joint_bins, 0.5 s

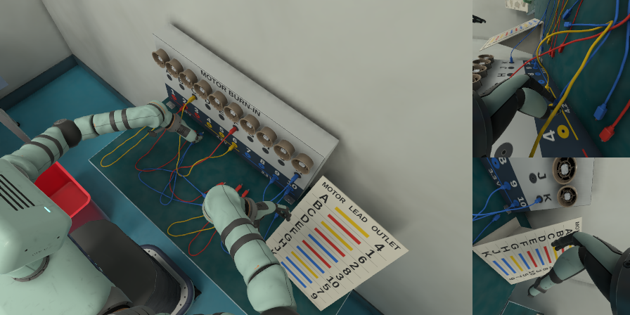R joints 126 73 -114 128 -151 111 -140, 460 -297 285, -10 -56 -82, 98 -18 0, 81, tips 13 -10 103, 18 89 104, 3 90 105. L joints 48 41 -36 89 83 -58 -49, 602 132 91, 58 1 -82, -2 100 0, 2, tips 12 -29 105, 13 -49 106, 5 -37 56. Torso joints 227. Base. Camera 230 -334 1075, 36 27 -89, 66 -75 4

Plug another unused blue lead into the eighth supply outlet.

128 128 128 128 128 128 128 255 128 128 128 128 128 128 128 128 128 141 126 117 172 105 105 198 0 129 126 127 129 129 127 128 127 126 128 128 128 128
